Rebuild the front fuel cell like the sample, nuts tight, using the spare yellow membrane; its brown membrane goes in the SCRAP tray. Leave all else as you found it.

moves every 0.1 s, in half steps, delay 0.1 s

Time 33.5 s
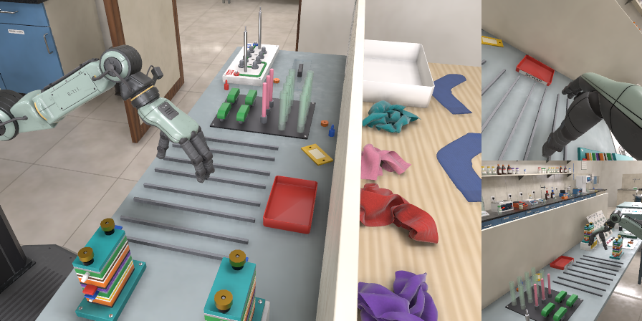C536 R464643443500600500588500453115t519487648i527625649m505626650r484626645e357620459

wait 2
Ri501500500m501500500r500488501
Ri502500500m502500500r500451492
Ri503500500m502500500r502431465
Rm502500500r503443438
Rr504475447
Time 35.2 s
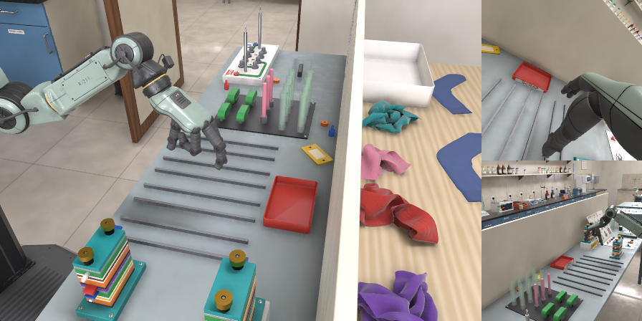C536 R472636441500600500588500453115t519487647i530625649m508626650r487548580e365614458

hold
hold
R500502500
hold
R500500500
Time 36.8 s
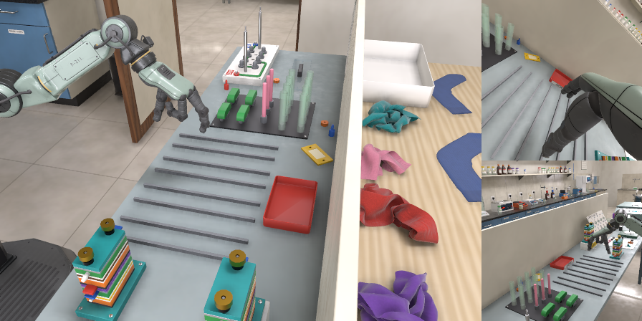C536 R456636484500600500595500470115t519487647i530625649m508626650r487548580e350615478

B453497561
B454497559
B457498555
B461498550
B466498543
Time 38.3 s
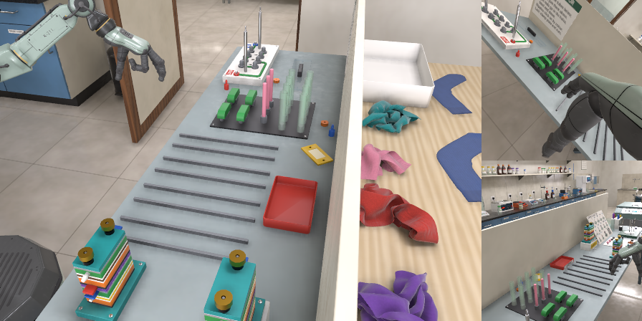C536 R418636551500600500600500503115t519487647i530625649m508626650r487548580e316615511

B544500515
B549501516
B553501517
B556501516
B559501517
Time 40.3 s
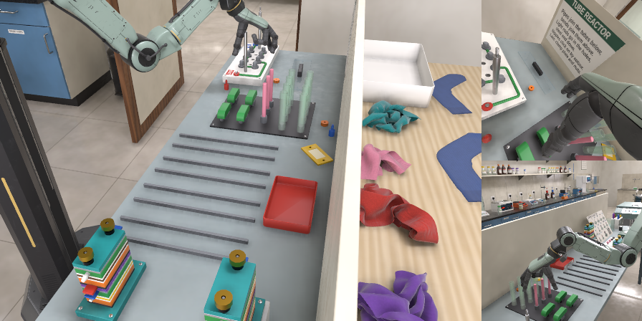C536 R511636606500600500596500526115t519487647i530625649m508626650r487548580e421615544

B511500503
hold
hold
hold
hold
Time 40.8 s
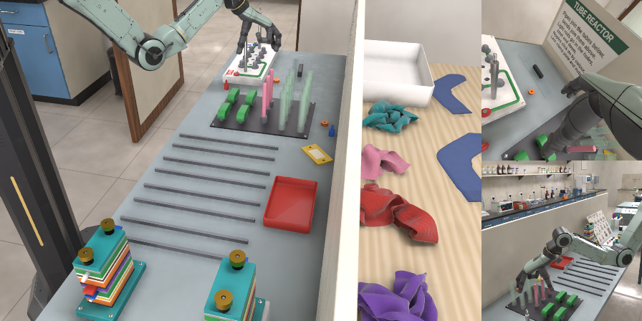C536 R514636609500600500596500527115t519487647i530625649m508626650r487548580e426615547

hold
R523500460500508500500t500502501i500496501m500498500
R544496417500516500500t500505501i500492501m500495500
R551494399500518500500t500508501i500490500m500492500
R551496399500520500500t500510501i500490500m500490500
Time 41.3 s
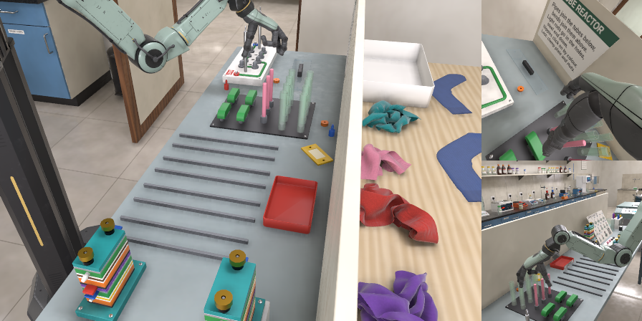C536 R518636600500600500598500522114t520489648i530620650m508623650r487548580e427615543

R545498401500520500500t500509501i500491500m500490500
R539496400498518500500t500506500i500490500m500489500
R537496398498518500500t500504498i500490500m500489500
R533496396500520500500t500503498i500490500m500489500
R523496395500520500500t500506500i500490500m500490500
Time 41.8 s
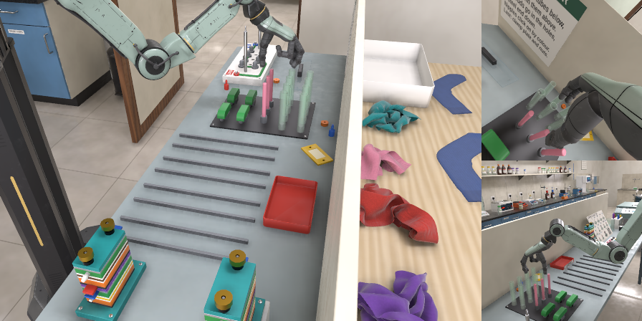C536 R532634570500600500600500502082t520502649i530602650m508604650r487548580e432616534

R512496393498520500500t500509500i500489500m500490500
R504496392498520500500t500511500i500489500m500490500
R498496392498520500500t500511500i500495500m500489500
R487498393498520500500t500511500i500496500m500495500
R481496392498520500500t500511500m500496500
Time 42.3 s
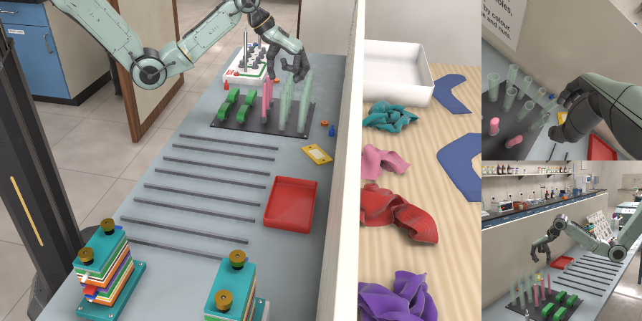C536 R534634543500600500599500485055t520515649i530587650m508589650r487548580e431619523

R477496394500520500500t500503499i500496499m500497499
R473496396500520500500t501516497i499490498m500490497r500500497
R473496396498520500500t500501500i500501500m501500500r499500500
R473496394498520502500t500501501i500502501m500501501r500500501
R473496394498520502500i501505501m500505502
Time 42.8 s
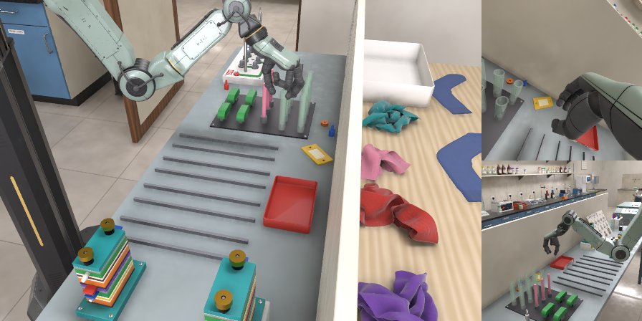C536 R527632510500600500593500464035t520529648i530582649m508583649r486548579e426623513

R473496396498520500500
R473496396498520500500
R473498394500520502500
R473496394500520502500
R473496396498520500500
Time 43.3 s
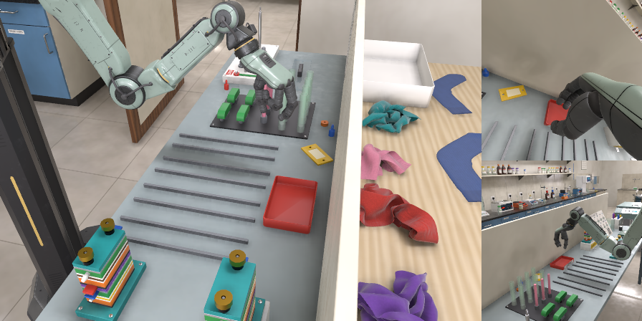C536 R519631481500600501585501447039t520527649i531585650m508586650r487548580e423624504

R473498396498520500500
R473498396498520500500
R473498394498520500500
R475500402498520500500
R484500441
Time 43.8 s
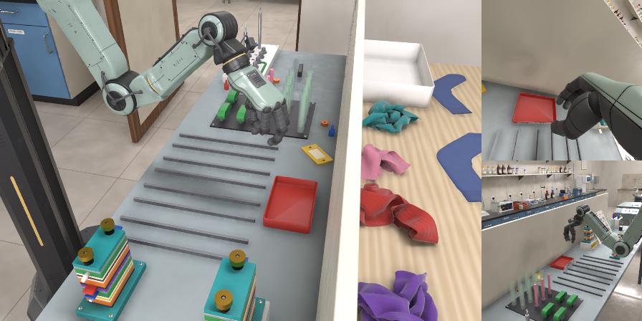C536 R512631452500600500573500432039t520527649i531585650m508586650r487548580e421624494

R495498482498504500500
Rt500499500
hold
hold
hold
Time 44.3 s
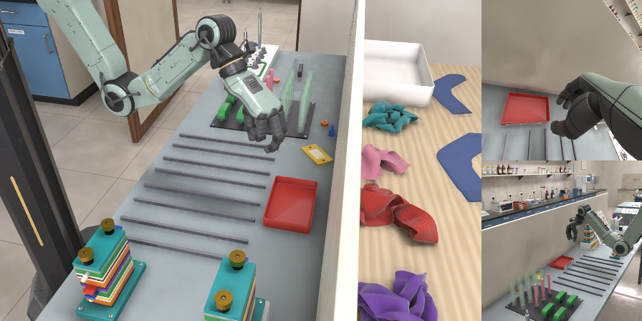C536 R511631447500600500571500429040t520526649i531585650m508586650r487548580e421623492

R500500498
hold
hold
R485498455500510500500
R472498410500518500500
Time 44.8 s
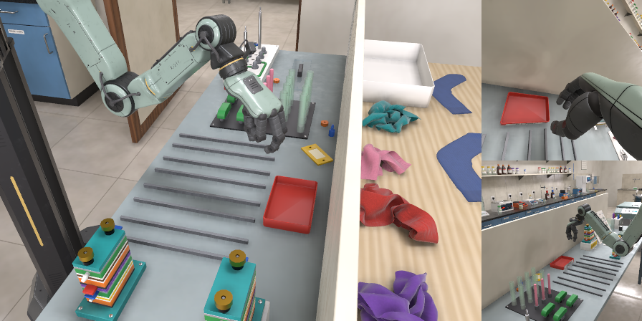C536 R511631447500600500571499429040t520526649i531585650m508586650r487548580e421623492

R468500391502522500500
R465500395500522500500
R453500404498522500500
R438500413498522500500
R428500419500520500500
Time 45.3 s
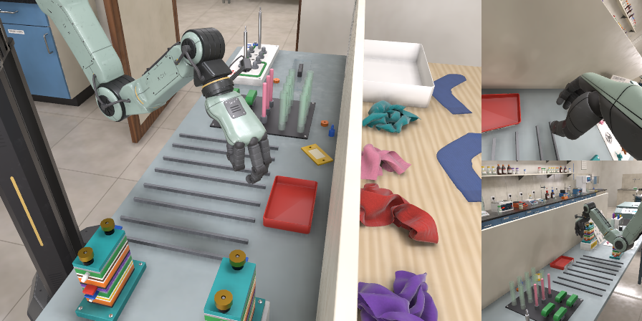C536 R500631418500600500554500416040t520526649i531585650m508586650r487548580e421621482

R423498422500520500500
R419500426498522502500
R415500432498522502500
R412500438498520500500
R410498438500520500500
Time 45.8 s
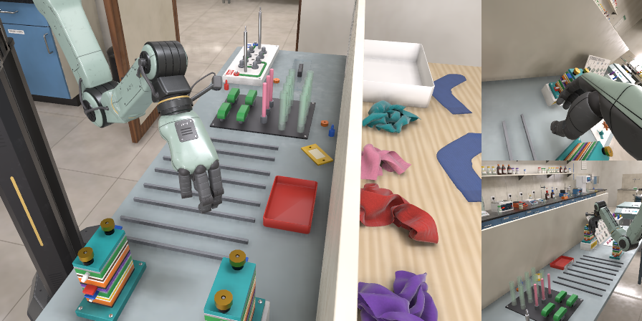C536 R478631397500600500536500407040t520526649i531585650m508586650r487548580e414622475

R408500441500522502500
R405500447500522502500
R405500451500520502500
R403498453498520502500
R399500459498522502500
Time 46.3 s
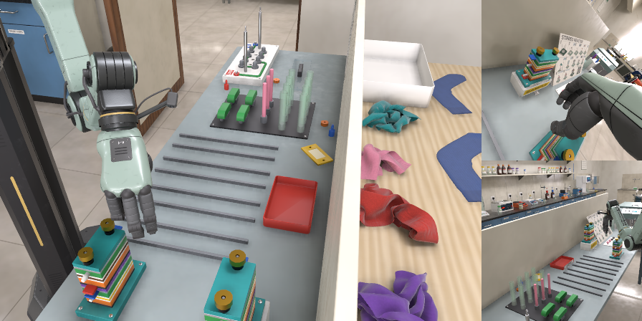C536 R452631382500600501517500402040t520526649i531585650m508586650r487548580e405623470

R400500465500522500500
R412500472500518500500
R429500477500514502500
R451500485500510502500
R467498490498508502500
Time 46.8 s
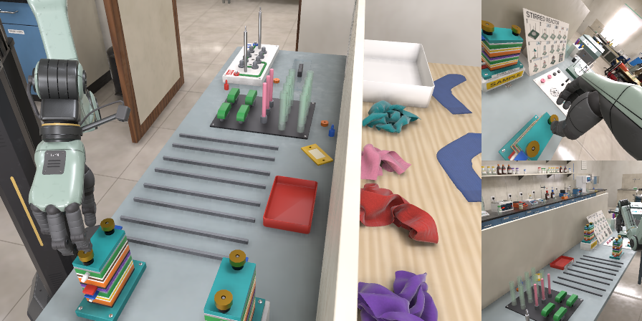C536 R428631373501600501501501400040t520526649i531585650m508586650r487548580e397624468

R480498495
R490500497500502502500
R496500500
hold
R500500500
hold
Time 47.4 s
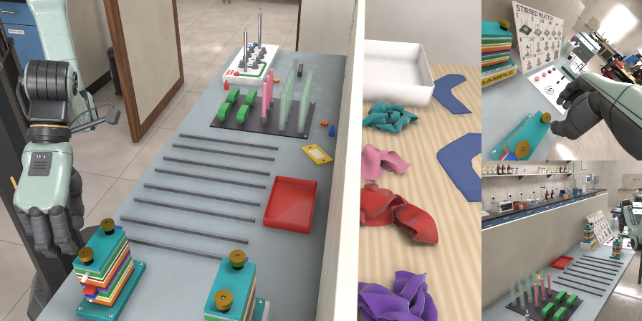C536 R424631372500600500498500400040t520526649i531585650m508586650r487548580e395624468

hold
R510528503500502498500
R520556507
R516562507
R506548502
R500528502
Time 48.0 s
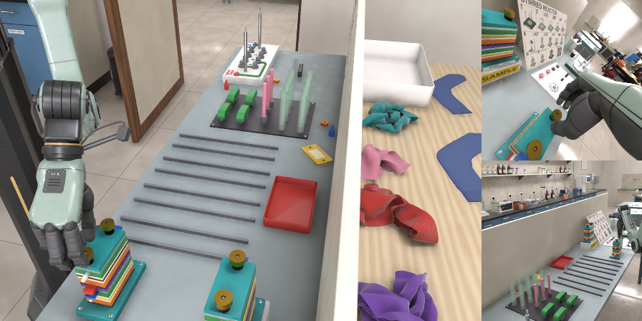C536 R427640373500600500497500400040t520526649i531585650m508586650r487548580e395626472

R500508500
hold
Rt500502500i500498500m500498500
Rt500505500i500495500m500494500
Rt500505500i500495500
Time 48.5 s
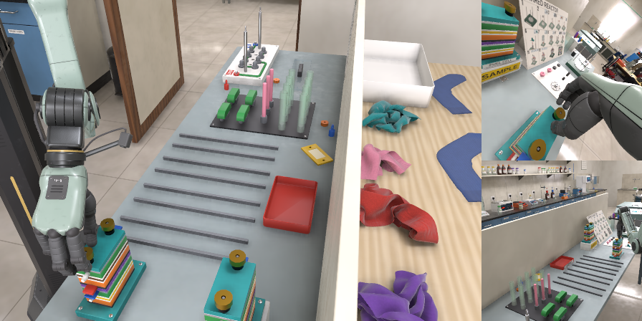C536 R427643373500600500497500400038t520527649i531584650m508584650r487548580e394626474

Rt499505500i500495500m500494500
Rt499504500i500495500m500494500
Rt500504500i500495500m500494500
Rt500504500i500495500m500494500
Rt500505500i500495500m500494500
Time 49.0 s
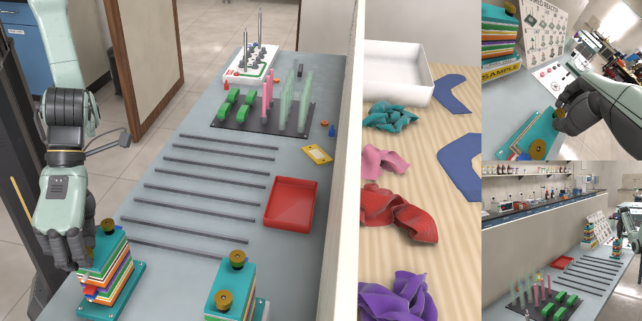C536 R427643373500600500497500400022t519534649i531576650m508574650r487548580e394626474

Rt500499500i500494500m500499499
Rt501512497i499495498m500494497r500500498
Rt502524492i498490496m499489494r500500496
Rt503529490i497488495m499486494
R500500502500496500500t503523492i498490496m499489495r500500496
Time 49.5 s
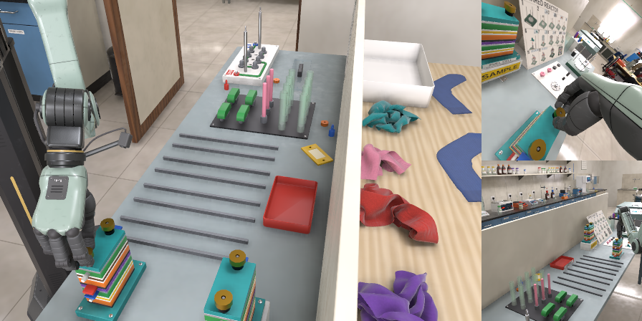C536 R427643373500600500497500400017t519537648i531573650m508572650r487548577e394626474

R500498500500478500500t503523492i498489496r500500497
R498498500500458500500t504526490i498487495m499487494r500500497
R498498500500448500500t502523492i498489496m500489495r500500497
R500498500500446500500t501525491i498487496m500488495r500501497
R502498498500446498500t497520493i498489496m500491496r500501497
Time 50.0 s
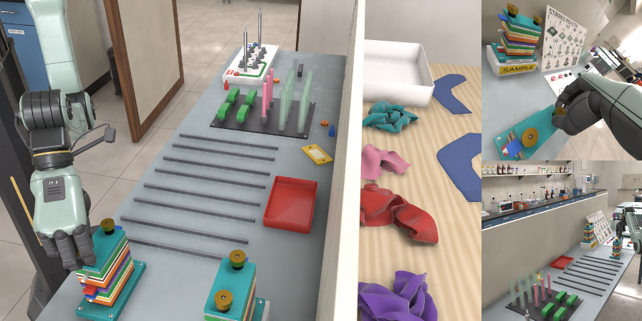C536 R427643373500600500529500404015t524538648i531573650m507571649r487549572e391627473

R502498500500446498500t495523492i498487496m500491496r500501497
R504498502500444500500t493527490i498485495m500491496
R504498502500444500500t492529489i497483494m500490495r500501498
R502498502500444498500r500502499
R502498500500446498500t493529489i497484494
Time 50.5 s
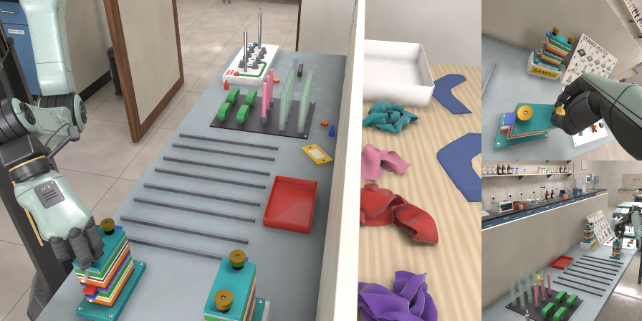C536 R427643373500600500572500431014t524538648i531573650m507570649r487550568e388624467

R500498500500446500500m500487494
R500500498500446500500
R500500498500446500500
R498498496502450500500
R498498496502468500500
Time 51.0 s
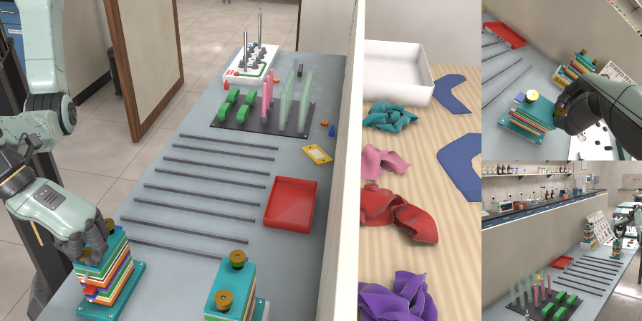C536 R427643373501600499597499476015t519538648i531572649m507572650r487552568e386619457

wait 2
Rt499522492i498490496m500489495
Rt499508498i499496499m500496499
Rt500499500i500501500m500501500
R500500498
Rt499500500
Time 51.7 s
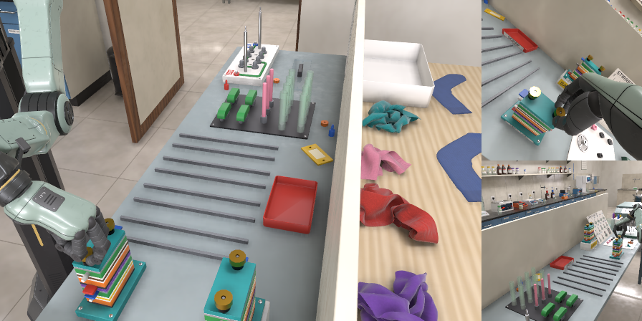C536 R427643373501600500599499485019t520536648i531574650m507573650r487552568e386616452

Rt499500500i499500500m500501500
R500500500t500498500i500502500m500503500
Rt500494500i499507500m500509500r500499503
Rt500491500i499511500m501511500r500497507
Rt500494500i500508500m501507500r500497508
Rt500498500i500503500r500499507
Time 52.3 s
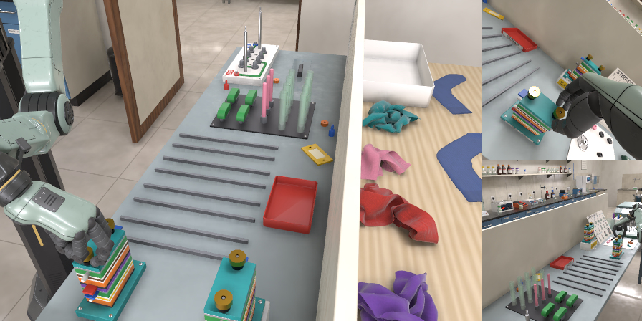C536 R427643373501600500599499485036t520529649i530583650m508583650r487549573e386616452

Rr500500505
R504500498
R517500483
R532498468
R542498473
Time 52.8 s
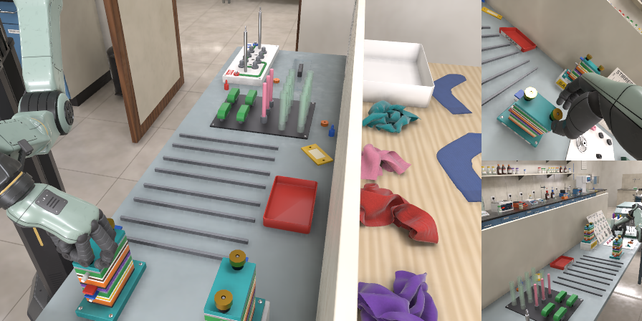C536 R429643371501600500599500485039t520526649i531584650m508584650r487549579e387615451

R545498487
R539498511t502506499
R528500530t504507499
R511500541
R491502543t508501501
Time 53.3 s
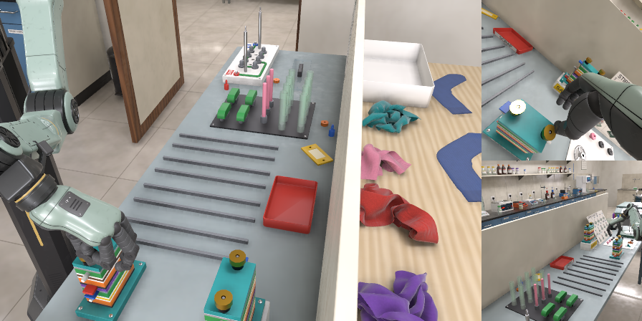C536 R439643371500600500599500485033t515532647i531584650m508584650r487549579e391613449

R470504530t507496502
R459504513t505494502
R459502491t501491502
R466502472t497490502
R485502461t494491501
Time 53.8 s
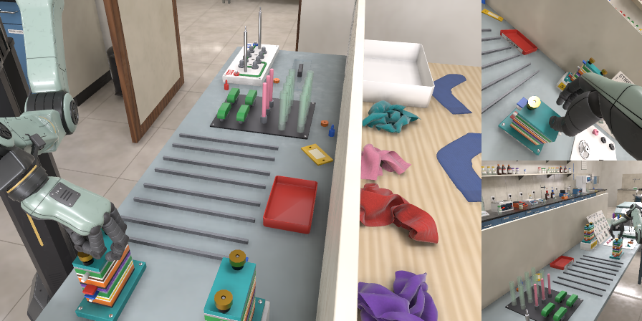C536 R431643375501600500599499485034t529532649i531584650m508584650r487549579e388617454

R507500460t490495500
R528498472t490501499
R541498489t493505499
R539498511t497506499
R528498528t501507499
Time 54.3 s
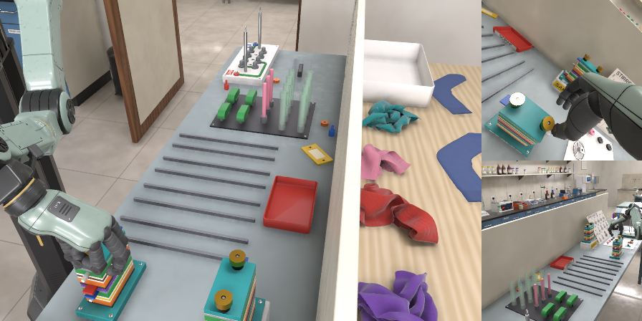C536 R436643368500600500599500485044t514522649i531584650m508584650r487549579e390613448

R511500539t505507499
R491502541t509505500
R472504534t510499501
R459504517t510493503
R456504493t506488503
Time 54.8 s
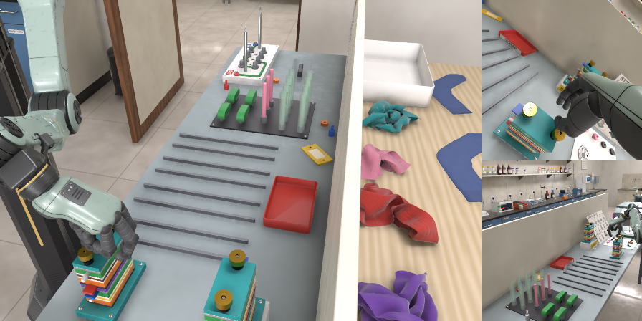C536 R436642376500600500599500485026t520539646i531584650m508584650r487549579e390617453

R462504471t500486503
R483504461t495487502
R507500458t491492501
R528500472t491499500
R539500489t493504499
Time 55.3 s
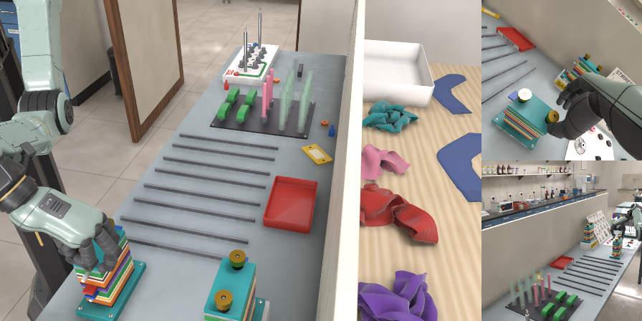C536 R431643368501600501599500484046t523519650i531584650m508584650r487549579e388614449

R539498513t496507499
R530498526t500509499
R518500523t505509499
Rt510507500
Rt511503501
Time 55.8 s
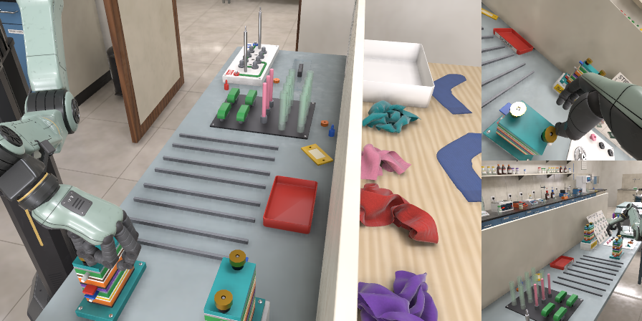C536 R439643370500600500599500485036t512530647i531584650m508584650r487549579e392614449

Rt509500501
Rt507498501
R496502504t505497501
R491502517t504496501
R484502531t503494501
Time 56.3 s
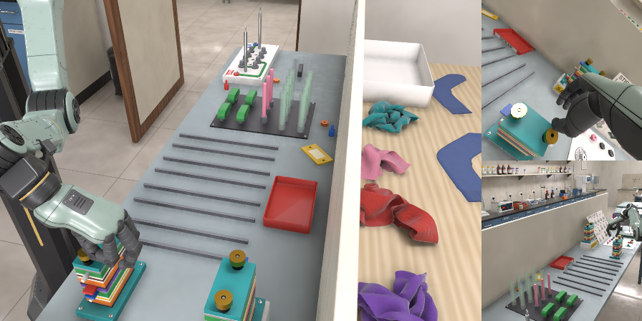C536 R439643371501600500599499485032t521533648i531584650m508584650r487549579e392614450

R470502530t502492501
R457502515t500491501
R458502493t497490501
R468502474t495492501
R485500463t494494500
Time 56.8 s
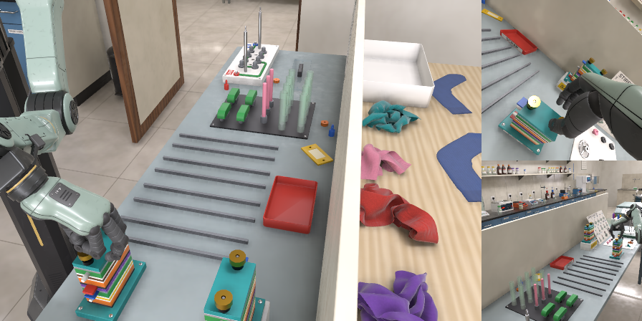C536 R432643375501600500599499484037t526528649i531584650m508584650r487549579e388617454

R507500462t493499500
R526500474t495502499
R537498491t497505499
R537498511t499506499
R530498526t502508500
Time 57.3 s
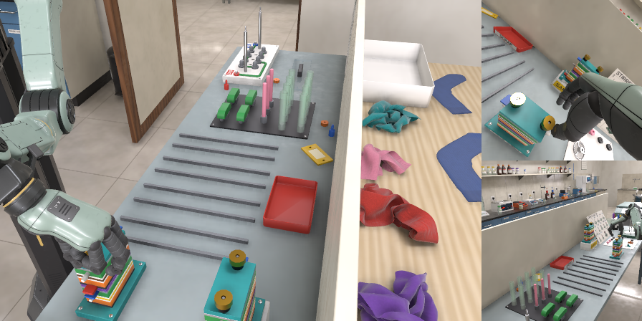C536 R435643368500600500599500485044t515521649i531584650m508584650r487549579e390613448

R513500539t506508500
R493502544t510506501
R473504536t511499501
R457504519t509493502
R454504493t505490502
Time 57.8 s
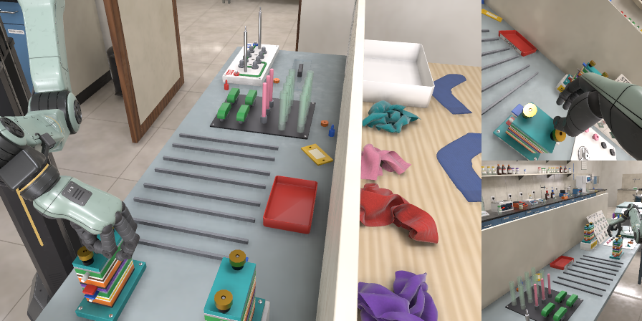C536 R437642375500600500599500485028t519538647i531584650m508584650r487549579e390616453

R464504473t500488502
R483502463t495489501
R503500458t491493501
R524500470t490500500
R539500487t492505499
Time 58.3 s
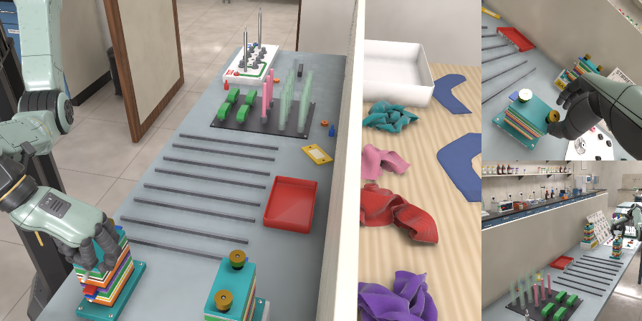C536 R431643369501600501599500484046t523519650i531584650m508584650r487549579e388614449

R539500509t495508499
R532498528t500509499
R513500539t504509499
R493502544t510507500
R473504536t511501501
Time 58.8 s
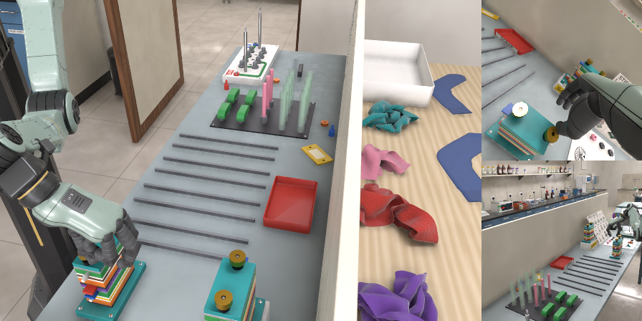C536 R439643371501600500599499485034t510531647i531584650m508584650r487549579e391614450

R459504519t509493502
R454504493t504490502
R462502473t500490502
R467500478t495493501
R474500494t494498500
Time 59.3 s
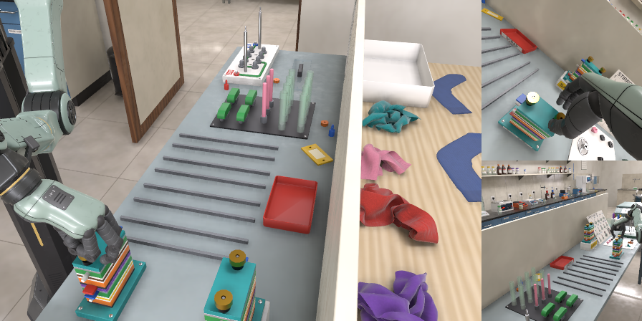C536 R430643374501600500599499485039t526527649i531584650m508584650r487549579e388616453

R484500503t496501500
Rt498502500
R500500502
Rt499502500
hold
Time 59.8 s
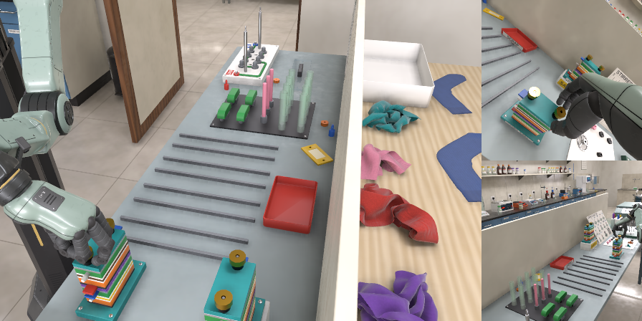C536 R427643373501600500599499485038t520527649i531584650m508584650r487549579e386616452

hold
R500498502500512500500
R500496502500524500500
R500496502500530500500
R500496500500530500500
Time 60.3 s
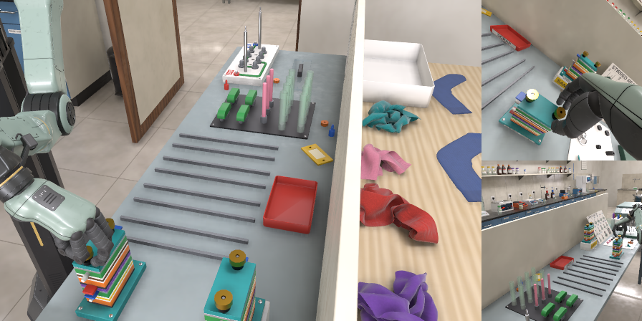C536 R427643373501600500596499473037t519528649i531584650m508584650r487549579e386618454

R500498500500528500500
R500498500500530500500
R500498500500530500500
R500496500498526500500
R500498502498516500500
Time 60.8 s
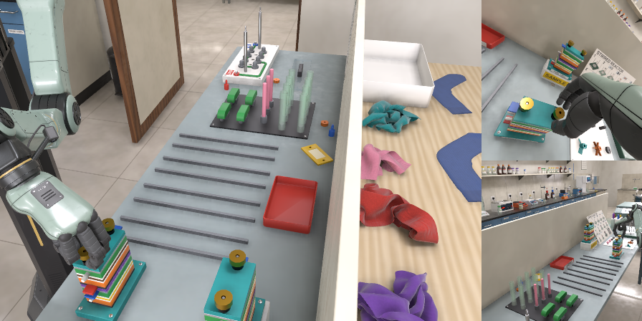C536 R427642373501600500585499447037t519528649i531584650m508584650r487549579e387621461

hold
hold
Rt500503500i500498500m500498500
Rt500506500i500495500m500495500
Rt500506500m500495500
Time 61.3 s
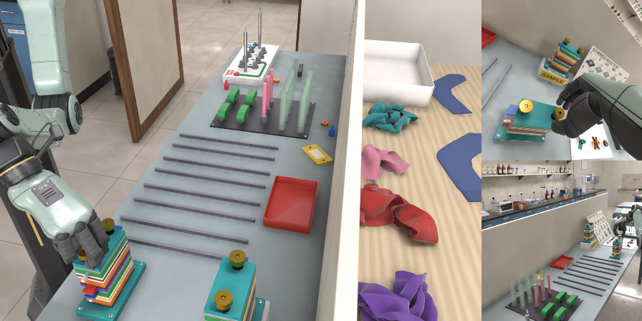C536 R427642373501600499582499443034t519530649i531583650m508583650r487549579e387622463

Rt500506500i500495500m500495500
Rt500505500i500495500m500495500
Rt500500499i500495500m500495500
Ri500495500m500495500
Ri500497500m500494500
